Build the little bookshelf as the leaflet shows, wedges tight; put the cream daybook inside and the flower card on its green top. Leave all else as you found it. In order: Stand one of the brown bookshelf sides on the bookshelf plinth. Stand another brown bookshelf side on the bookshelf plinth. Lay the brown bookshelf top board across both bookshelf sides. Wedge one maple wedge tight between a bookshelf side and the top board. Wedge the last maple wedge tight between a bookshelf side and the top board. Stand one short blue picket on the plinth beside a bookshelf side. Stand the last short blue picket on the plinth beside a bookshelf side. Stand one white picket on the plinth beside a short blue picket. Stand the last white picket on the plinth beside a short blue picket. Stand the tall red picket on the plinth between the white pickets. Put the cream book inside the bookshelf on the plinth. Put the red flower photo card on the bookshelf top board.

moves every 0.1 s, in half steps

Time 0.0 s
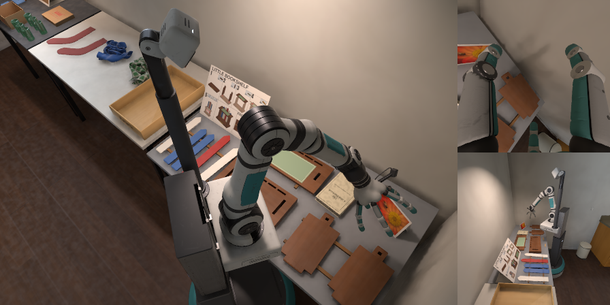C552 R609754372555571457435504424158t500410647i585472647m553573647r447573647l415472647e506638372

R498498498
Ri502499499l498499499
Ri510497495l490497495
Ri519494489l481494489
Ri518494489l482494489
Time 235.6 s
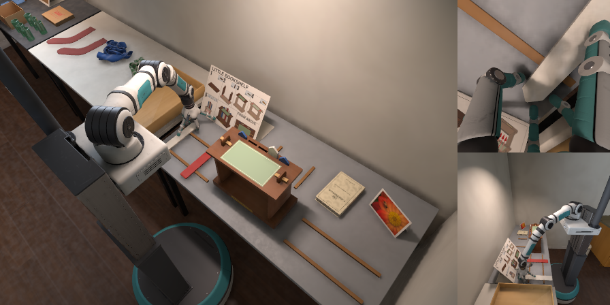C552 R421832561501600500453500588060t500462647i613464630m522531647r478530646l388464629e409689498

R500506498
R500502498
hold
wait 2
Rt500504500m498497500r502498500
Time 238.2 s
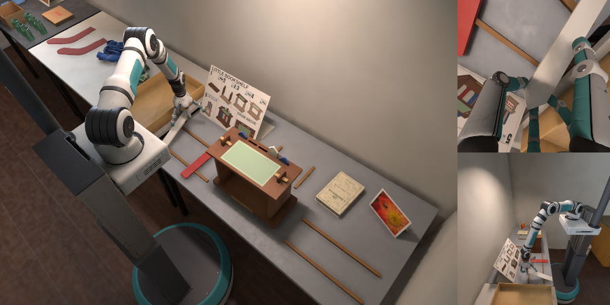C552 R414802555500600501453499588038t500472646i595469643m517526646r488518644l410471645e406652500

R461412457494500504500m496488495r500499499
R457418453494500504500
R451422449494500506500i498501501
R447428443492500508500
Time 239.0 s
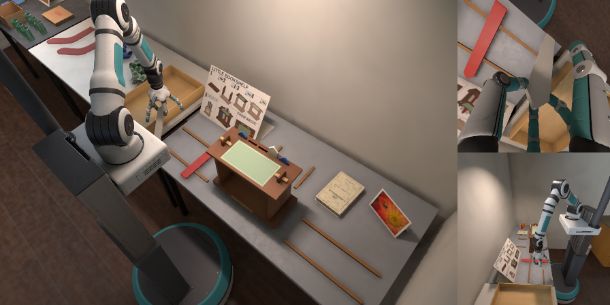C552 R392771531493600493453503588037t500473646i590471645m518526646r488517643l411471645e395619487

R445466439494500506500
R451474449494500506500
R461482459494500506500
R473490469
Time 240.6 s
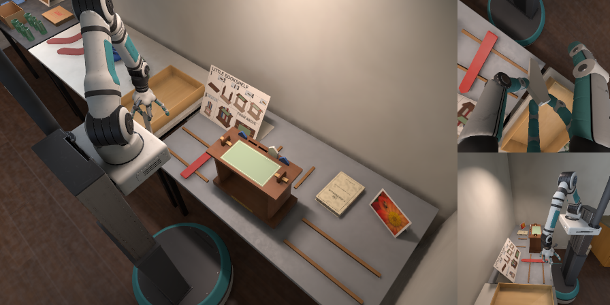C552 R379762518488599488454505589034t500474646i589471645m516525646r488516643l411471645e389609480

R518462488500512500500t500510496m495486495r501499500
R526450485498518498500
R538440481498526498500
R550434477498534498500
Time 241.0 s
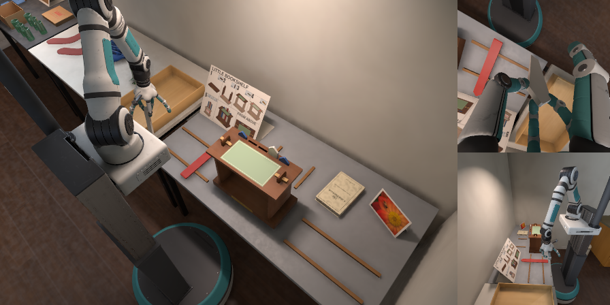C552 R385752515488599489467506594034t500474646i589471645m517525647r489515643l411471645e393601472

R559430473498540498500
R565428469498544496500
R571428467496546496500
R573428467496548496500
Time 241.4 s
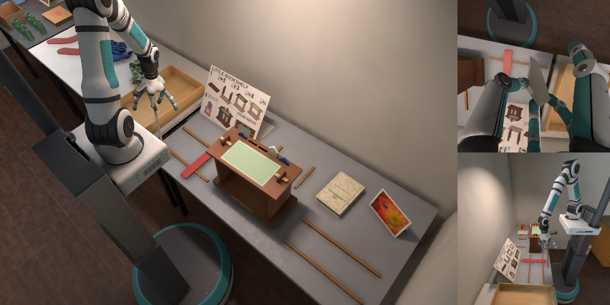C552 R399737509486599492499508600034t500473646i589471645m517526647r489515643l411471645e400591457

R573426467496550496500
R573426465496550496500
R573430463496550496500
R571432465496550496500
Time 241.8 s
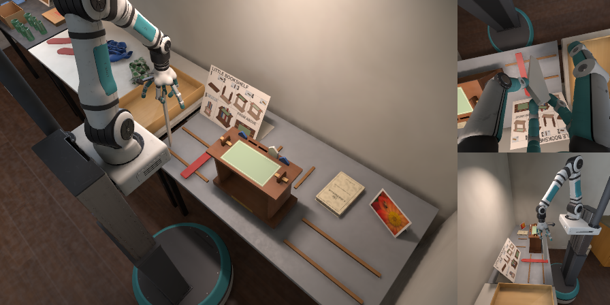C552 R415721502486599495537510592035t500473647i589471645m517526648r489515643l411471645e402584440

R571432467496548496500
R571434465496548496500
R569436465494550496500
R569438465494550496500
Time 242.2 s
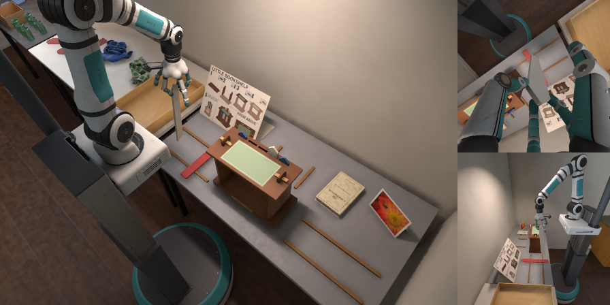C552 R430707495487599497569511572035t500473647i589471645m517527648r489515643l411471645e401581427

R569440467496550496500
R569440465496550496500
R567444463496548496500
R567446463496548496500
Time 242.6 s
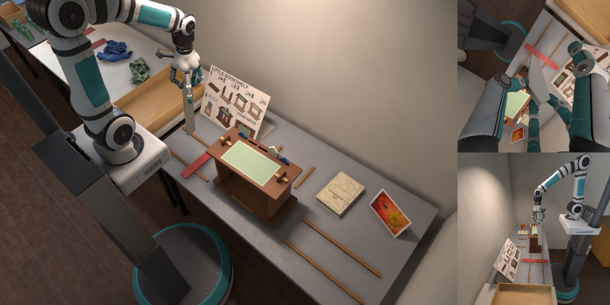C552 R445694488489599500591510541035t500473647i589471645m517527648r489515643l411471645e398580419

R567450463496550496500
R567452463496550496500t500510496m494484493
R567458461496548496500
R567462461496548496500m493483492
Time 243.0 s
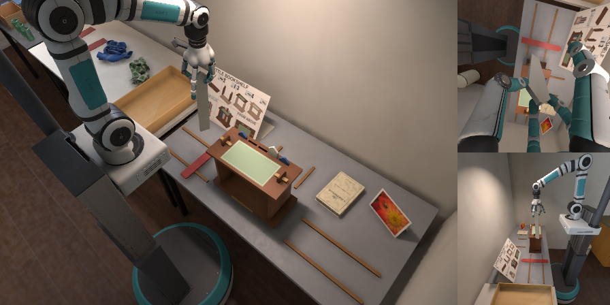C552 R460684480492600501600508503035t500473647i589471645m517526648r489515643l411471645e397579416

R567468463496550496500
R565476465496550496500
R563486467496548496500
R563494469496548496500
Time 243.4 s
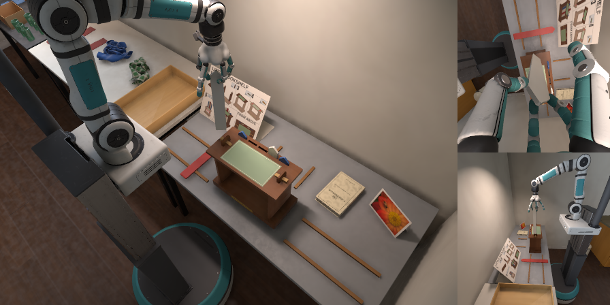C552 R474679473494600501594506466035t500472647i589471645m517526647r489515643l411471645e400580417

R561502473496550496500
R557512475496550496500
R552518479498546496500
R550524481498542496500
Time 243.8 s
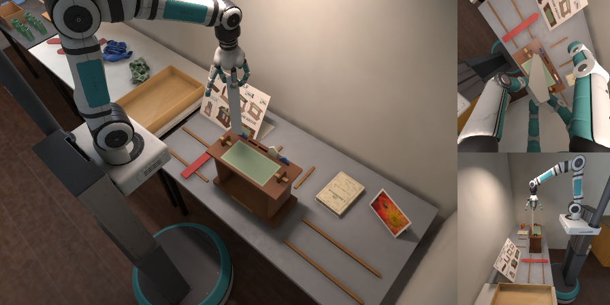C552 R487681468497600500575503434035t500472647i589471645m517526647r489515643l411471645e407581421

R542528485498538496500
R534530489498532496500
R524526490498526498500
R516522492498518498500
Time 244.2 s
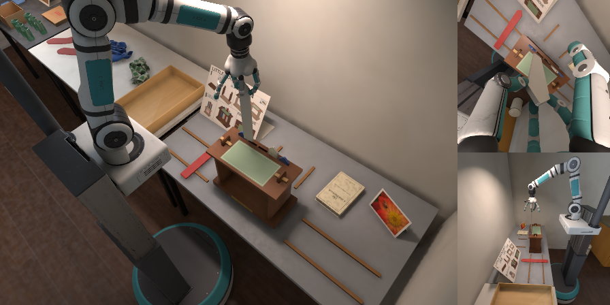C552 R495688465498600499555500417035t500472647i589471645m517526647r489515643l411471645e414582424

R510516496500510498500
R504510496m495484493
R500506496500502500500
hold
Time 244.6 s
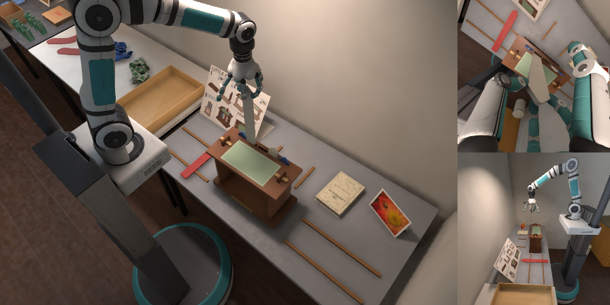C552 R497691465499600499551500414035t500472647i589471645m518526647r489515643l411471645e416583424

hold
hold
R500498498
R502500498500502500500
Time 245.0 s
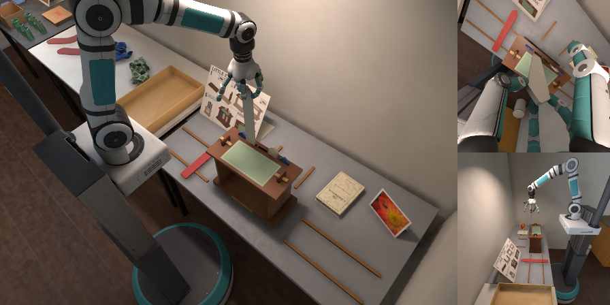C552 R497691465499600499551500414035t500472647i589471645m518526647r489515643l411471645e416583425

hold
R502500498502502500500
R502500498
R502502498500502500500m493484493
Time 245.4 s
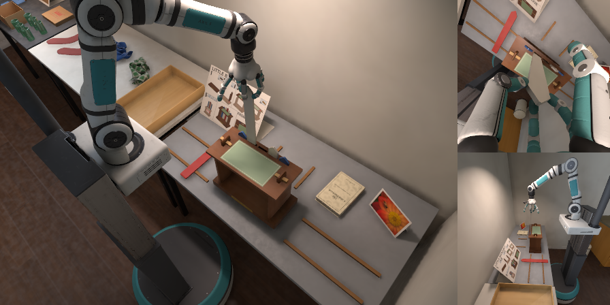C552 R497691465498600499550500413035t500472647i589471645m518526647r489515643l411471645e417583425

R500504498
R500506498
R500508498
R498510498
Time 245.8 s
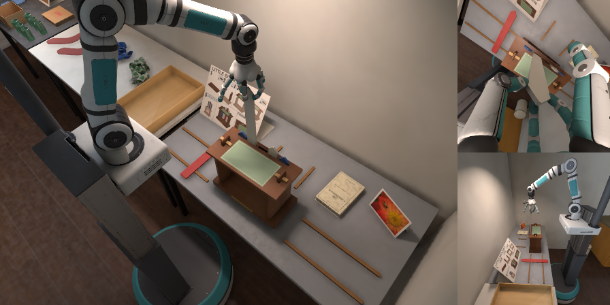C552 R498693465498600499549500413035t500472647i589471645m518526647r489515643l411471645e418583425

R498510496
R498512496
R498512498
hold
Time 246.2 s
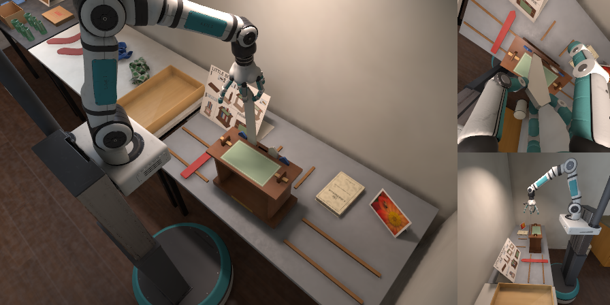C552 R498695465499600499549500413035t500472647i589471645m518525647r489515643l411471645e419584426

hold
R498502496
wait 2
R498500498
R498496498
R498490498
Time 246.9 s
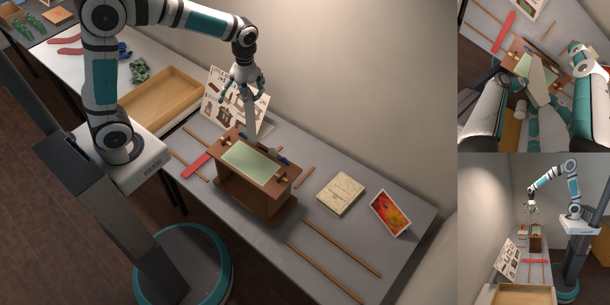C552 R498694465498600499549500413034t500472647i589471645m518524647r489515643l411471645e419584426

R498486496
R498486496m493486493
R498490498
hold
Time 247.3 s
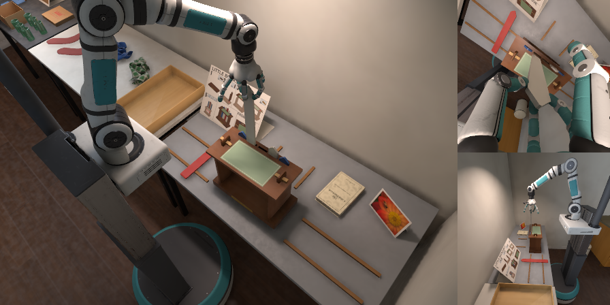C552 R498692465498600499549500413035t500472647i589471645m517526647r489515643l411471645e418583425

hold
hold
R500498498
R502500498
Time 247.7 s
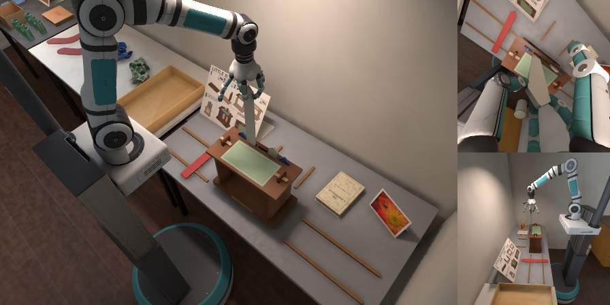C552 R498692465498600499549500413035t500472647i589471645m517526647r489515643l411471645e418583425

R502500500
R502500500
R502500500
R502502500
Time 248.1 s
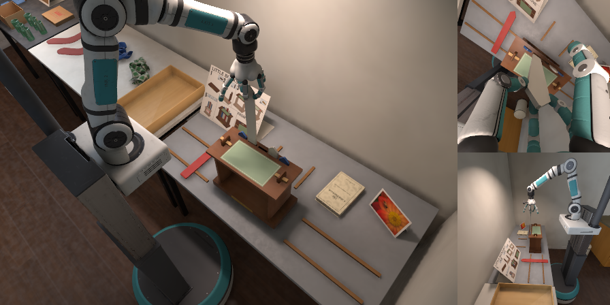C552 R499693466498600499549500413035t500472647i589471645m517526647r489515643l411471645e419584426

R502504500
R500508498502502500500
R498508498
R498508496
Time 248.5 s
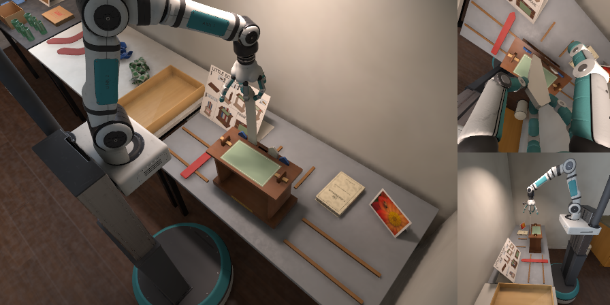C552 R499694466498600500548501412035t500472647i589471645m517526647r489515643l411471645e420584426

R498508496
R498508498
R500504498
hold
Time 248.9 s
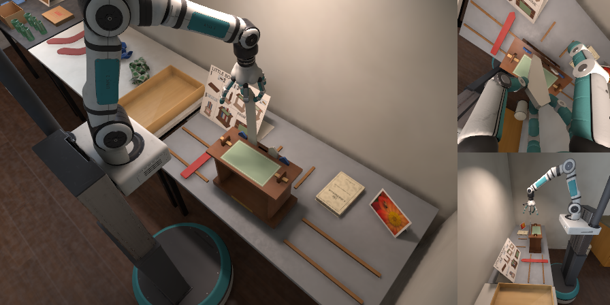C552 R499696466498600500548501412035t500472647i589471645m517526647r489515643l411471645e420584427

R498500496
hold
R498498498
hold
hold
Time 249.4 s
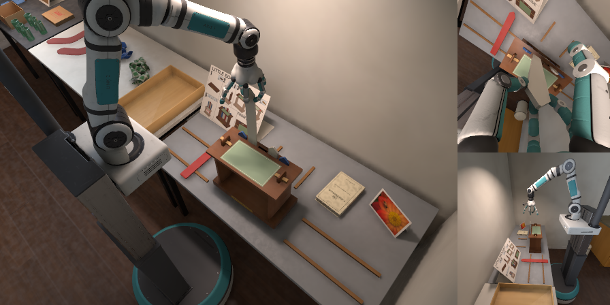C552 R499697466498600500548501412035t500472647i589471645m517526647r489515643l411471645e420584427

R502500500
R504504502502498498500
R504514504
R502522502502500498500
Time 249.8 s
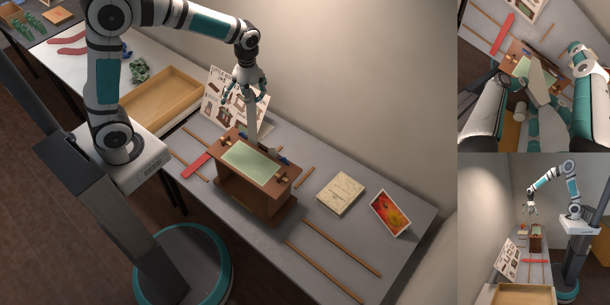C552 R500698467499600500549501413035t500472647i589471645m517526647r489515643l411471645e422585427

R500532500
R500542498t500512495m495484494
R498556498
R498568498
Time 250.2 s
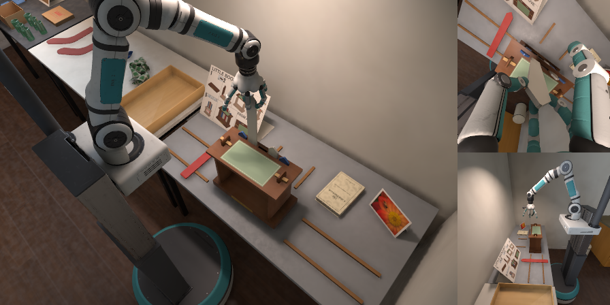C552 R500708468499600501549501413035t500472647i589471645m518526647r489515643l411471645e426587429

R498578498
R498584498
R498586496
R498584496
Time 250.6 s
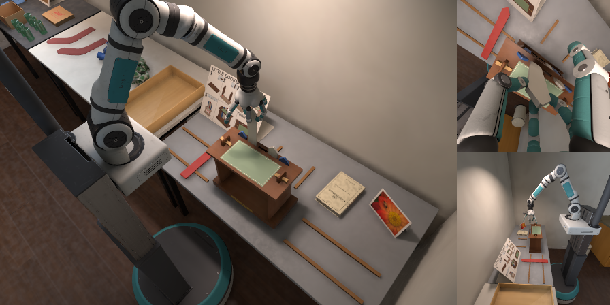C552 R500727468499600501549501413035t500472647i589471645m518525647r489515643l411471645e436593434

R498570496m493485493
R498554498
R498536498
R500520498
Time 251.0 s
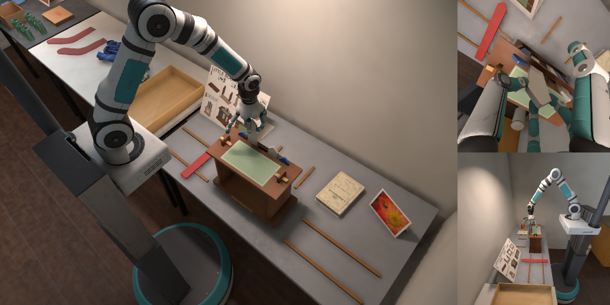C552 R500740467499600501549501413035t500472647i589471645m518526647r489515643l411471645e443598438

hold
hold
R498498498
hold
hold
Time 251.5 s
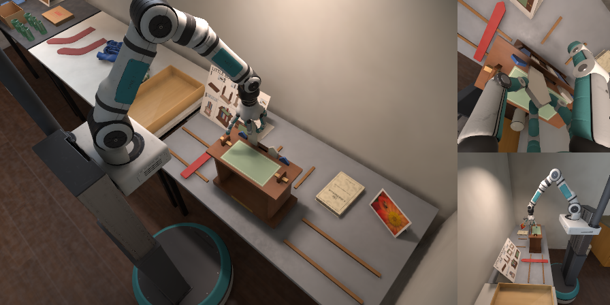C552 R500741467499600501549501413035t500472647i589471645m518526647r489515643l411471645e443599438

hold
R498502498500500498500
R498510498
R498524498
R498534498
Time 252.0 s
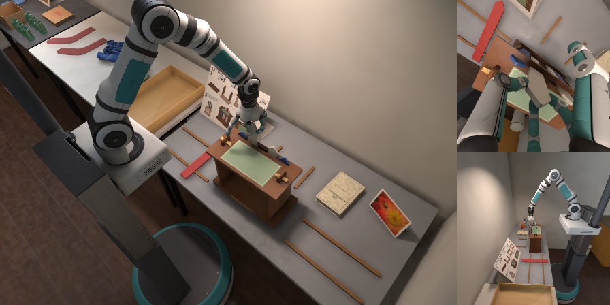C552 R500744467500600501549501413035t500472647i589471645m518526647r489515643l411471645e445600439

R498538498
R498538498
R498530498
R498518498
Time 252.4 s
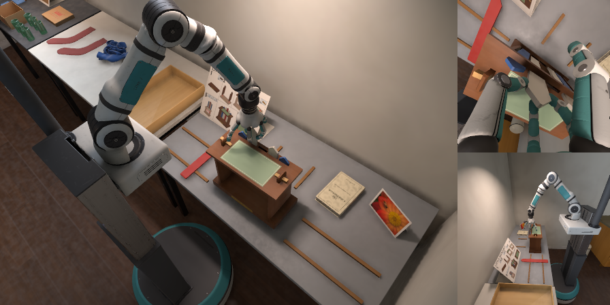C552 R500752467500600501549501413035t500472647i589471645m518526647r489515643l411471645e449605441

R498506498
hold
hold
hold
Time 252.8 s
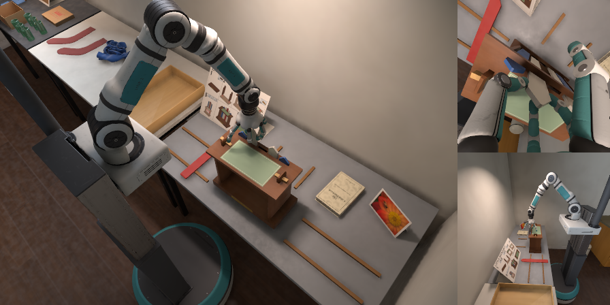C552 R500753467500600501549501413035t500472647i589471645m518526647r489515643l411471645e450605441

R500498498502500498500
hold
R498498498
hold
